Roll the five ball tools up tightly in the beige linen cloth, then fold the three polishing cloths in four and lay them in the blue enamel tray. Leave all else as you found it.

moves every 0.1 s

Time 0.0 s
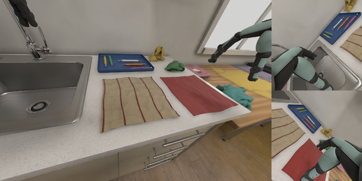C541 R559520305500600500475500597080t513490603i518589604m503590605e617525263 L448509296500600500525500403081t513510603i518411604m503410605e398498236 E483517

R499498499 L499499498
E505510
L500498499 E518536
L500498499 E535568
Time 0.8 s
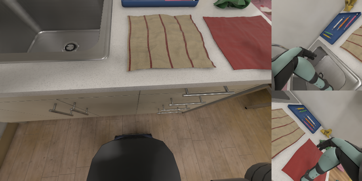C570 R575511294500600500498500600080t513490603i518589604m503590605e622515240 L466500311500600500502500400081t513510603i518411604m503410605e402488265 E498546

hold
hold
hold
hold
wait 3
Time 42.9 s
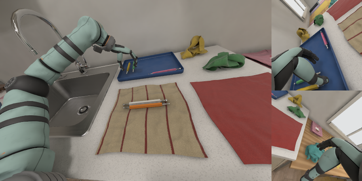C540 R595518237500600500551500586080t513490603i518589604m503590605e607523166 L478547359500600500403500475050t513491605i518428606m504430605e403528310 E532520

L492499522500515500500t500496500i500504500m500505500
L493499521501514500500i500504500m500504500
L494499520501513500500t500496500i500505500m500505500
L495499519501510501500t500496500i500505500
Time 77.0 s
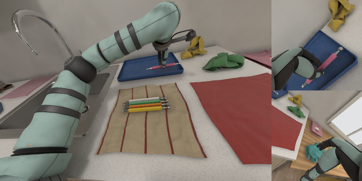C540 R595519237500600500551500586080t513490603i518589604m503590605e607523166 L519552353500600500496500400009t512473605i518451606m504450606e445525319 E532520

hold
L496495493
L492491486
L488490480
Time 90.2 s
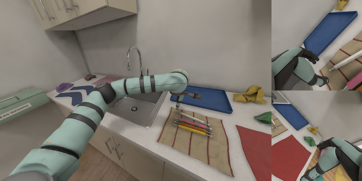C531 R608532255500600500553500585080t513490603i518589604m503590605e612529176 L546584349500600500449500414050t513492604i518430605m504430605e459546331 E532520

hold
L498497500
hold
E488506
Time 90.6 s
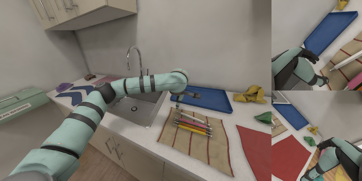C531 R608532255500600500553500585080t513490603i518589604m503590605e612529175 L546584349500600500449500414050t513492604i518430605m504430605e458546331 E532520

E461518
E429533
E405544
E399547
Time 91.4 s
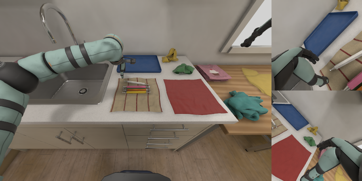C548 R579527310500600500503500600080t513490603i518589604m503590605e622524243 L478579360500600500499500400050t513492604i518430605m504430605e412541300 E501534

hold
hold
hold
hold
R496500501t500502501i500498501m500497500 L499499499t500498500i500501500
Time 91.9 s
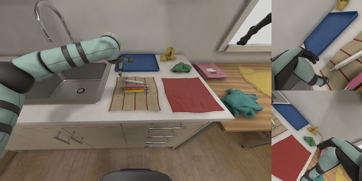C548 R577527312500600500501500600080t513490603i518589604m503589605e622524246 L476578360500600500501500400050t513492604i518430605m504430605e410541299 E500535

R492503504t500505501i500497501m500498500 L498500500t500497500i500502500m500503500
R487507509t500502501i500498501m500498500 L496500502t500494500i500503500m500501500
R482511514t500505501i500495501m500495500 L495501503t500497500m500502500
R476514518t500504500i500496500 L495502504500501500500t500497500i500502500
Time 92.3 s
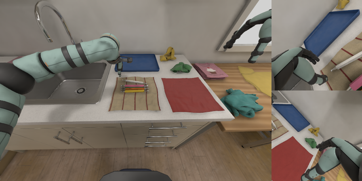C548 R571531318500600500501500600076t513495605i518583606m503585605e621525252 L474580361500600500501500400043t513488604i518433605m504431605e410541299 E500535

R472517521t500506500m500495500 L495502505t500491499i499506499m500504499
R469520524t500504500i500501499m500495500 L495503505t500498500i500502500m500504500
R468522526t500504500i500500498m500495500 L495503504501501500500t500495500i500504500
R472519522i500502499m500499500 L496502503t500502501i500500501
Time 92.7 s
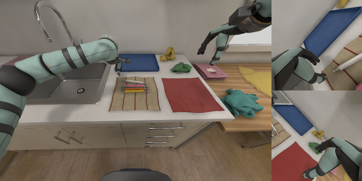C548 R558541329500600499501501600066t513500605i517579607m504579605e615529266 L473582364500600500500500400034t513483604i518437605m504435605e410543299 E500535

R478514516t500512500i500499500m500497500 L496501502t500498500i500501500
R482513513t500502500i500501499m500497500 L498500501t500502500m500501500
R483512513t500501500i500499499m500495500 L498500501t500501500i500501500m500502500
R482513514m500497500 L498500501t500501500
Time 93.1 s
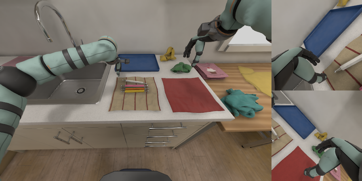C548 R550548336500600500501500600060t513505605i518579606m504575605e609532275 L472583365500600500500500400034t513484604i518437605m504437605e409544299 E500535

R482514515t500501500i500497500m500497500 L498501500t500499500i500501500m500502500
R482514515i500496500 L498501500t500496500i500502500m500501500
R481514515t500504500i500496500m500496500 L499501500t500499500i500501500m500501500
R476519519t500503500i500496500 L499501500
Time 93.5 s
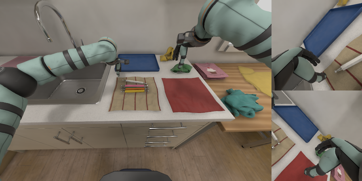C548 R542555344500600500501500600054t513507605i517575605m504572605e603536282 L471584365500600500500500400031t513482605i518439605m504438605e409545299 E500535

R471525524t500504500i500496500m500495500 L499502500t500501500
R471526525t500504500i500496500 L499504500m500501500
R473526523i500496500m500495500 L499504500m499500500
R479525519t500504500i500496500m500496500 L499504500t500499500i500501500m500501500
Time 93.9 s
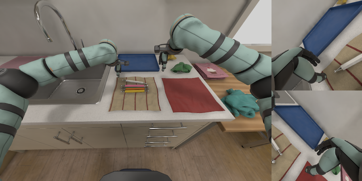C548 R531566354500600499501501600046t513511605i517571605m504568605e591544292 L471586366500600500500500400031t513483605i518439605m504439605e410546299 E500535

R484523515t500504500i500495500m500496500 L500503499i500501500m500499500
R487522512501500500500t500504500i500495500 L500503499t500495500i500503500m500501500
R490522510t500504500i500495500m500497500e486520507 L500504499t500499500i500501500
R491523510t500502500i500498500m500499500 L500504499
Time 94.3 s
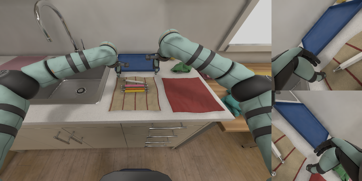C548 R525578361500600500501500600035t513515605i517564606m504563605e585551295 L471588366500600500500500400027t513480605i518441605m503439605e410547299 E500535

R492524510t500510498i500493499m500496499 L500503500m500501500
R493522508t500501500i500499500m500499500 L500502500
R494520506t500507498i500494499m500497499 L499501499m500499500
R496514504t500499500i500499500m500499500 L500500498m500501500
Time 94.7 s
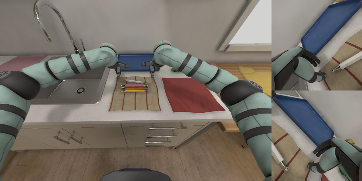C549 R522588365500600500501500600026t513521604i517559605m504560605e581557297 L471589366500600500500500400028t513481605i518441605m503440605e410548298 E500535

R498508502t500503500i500497500 L500500498
R499503500t501509499i500494499m500497500 Lt500499500
Rt500500501i500499500m500500501
Rt499496501i500502501m500500501
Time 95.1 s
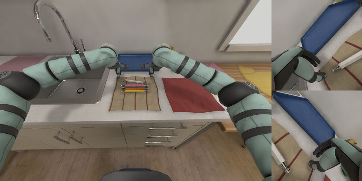C549 R521590366500600500501500600021t513524604i517556605m504559605e580559297 L471590366500600500500500400027t513480605i518441605m503441605e409548298 E500535

Rt499494501
hold
hold
R500497498
R500496498
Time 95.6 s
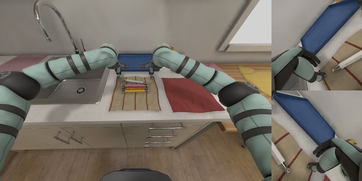C549 R521590365500600500501500600027t513520605i517559606m504559606e580558297 L471590366500600500500500400027t513480605i518441605m503441605e409548298 E500535

hold
hold
hold
R501502499 L500501499
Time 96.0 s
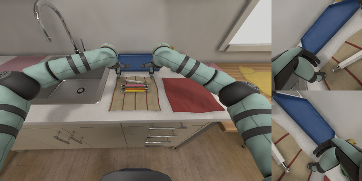C549 R521589365500600500501500600027t513520605i517559606m504559606e580558297 L471590366500600500499500400027t513480605i518441605m503441605e409548299 E500535

R501506499 L500505499
R501508499 L500507499
R501508499 L499507499
R500506499 L499505499
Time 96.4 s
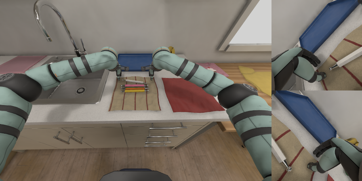C549 R522593366500600500501500600027t513520605i517559606m504559606e580560296 L471593366500600500499500400027t513480605i518441605m503441605e409550298 E500535

R500503498 L500503498
R500501498 L500501498
L500500499
R500501499i500499499 L500500499t500501500
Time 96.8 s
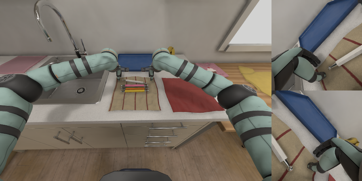C548 R522594366500600500501500600027t513520605i517560606m504559606e580561297 L471594366500600500499500400026t513480604i518441605m503441605e409551299 E500535

hold
Rt500499500
Lt500502500
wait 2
R500500498t500502499m500499499 Lt500499500i500501500
R500500497t501510498i500495499m500496499 L500500498t501493499i500505499m500502500
R500500497t502520494i500488497m500493498 L500500497t502483495i500511497m500505498
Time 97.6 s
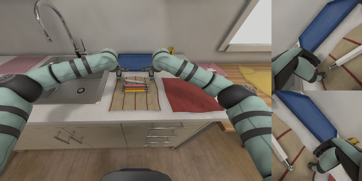C548 R522594365500600500501500600023t513522604i517558605m504558605e580561296 L471594366500600500499500400024t513478604i518442605m503441605e409551299 E500535

Rt503528489i500482494m500490497 L500499496t502481494i500513496m500507498
R500499497t503523490i500485495m500491497 Lt502478491i499515495m500509497
Ri499490496m500492498 L500498497t502482492i499512496m500508498
R500497496t502510496i499489496m500495499 L500498496i499510496m500507498
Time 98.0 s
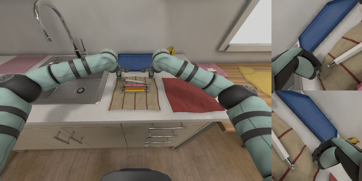C549 R522595364500600500501500600000t514542597i518547602m504548602e581561296 L471595365500600500500500400000t514460598i517454602m503450602e409551298 E500535

R500498496t499485507i500506503m500504504 L500498496t502488495i500512495m500505499
R501498497t499486507i500503503m500504504 L500498497i500514495m500504500
R501498497t500494504i500502501m500502502 L500498497t499512507i501497503m500498504
R500499497t501512495i499492497m500496498 Li500499502
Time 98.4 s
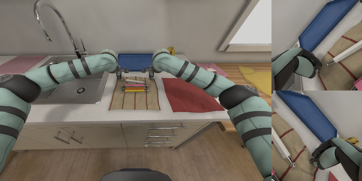C548 R522594364500600500501500600005t513532604i518550605m504549605e582561296 L471595364500600500499500400000t513459600i518453604m503454603e408551298 E500535

R500500497t503524488i499484493m500492496 L500499498t500504503i499501500m500498501
Rt503524487i499484493m500491496 L500499497t502487495i499509496m500505498
R500498498 L500499497t500497501i500503501m500504501
Ri501485493
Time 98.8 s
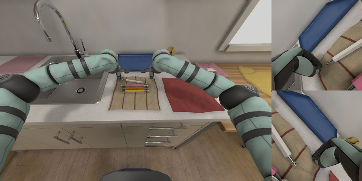C549 R522594363500600500501500600000t512542600i514547604m503544603e582561296 L471595363500600500500500400000t512462603i518455604m503455604e408551298 E500535

R500499498t501491504i504502501m500502502 Lt500499502i500503501m500503501
Rt501494504i504499501m500499502 Lt501495500i500506499m500505500
Ri503499501 Li500506498m500506500
Rt500500502i501498501m500497501 Lt502485495i499511496m501506498
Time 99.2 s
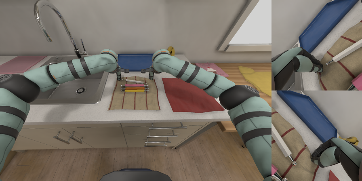C548 R522594363500600500501500600000t513537604i517547605m503543605e582561296 L471594364500600500500500400000t512464606i518457606m503460606e408550298 E500535

Rt500502501i500496501m500496501 Lt504472488i497518492m501508495
Rt500503500i500495500m500495500 Lt505464480i496523487m501511493
Rt500504500i500493499 Li496523487
Rt501507498m501498499 Li496521488m502510494
